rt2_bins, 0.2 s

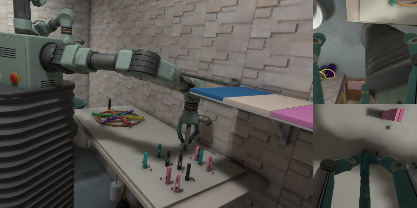R 231 -713 899, 0 0 -100, -68 74 0, 16, tips 0 -17 146, 15 9 147, -13 7 147. L 326 54 1166, 0 0 -100, 0 -100 0, 142, tips 0 82 147, 71 -41 147, -71 -41 147. Base. Camera -641 -867 1279, 91 33 -25, 36 -93 10

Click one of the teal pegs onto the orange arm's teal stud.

0 131 134 141 128 128 128 239 128 130 128 127 128 128 128 128 128 128 128 128 128 128 128 0 128 128 128 128 128 128 128 128 128 128 128 128
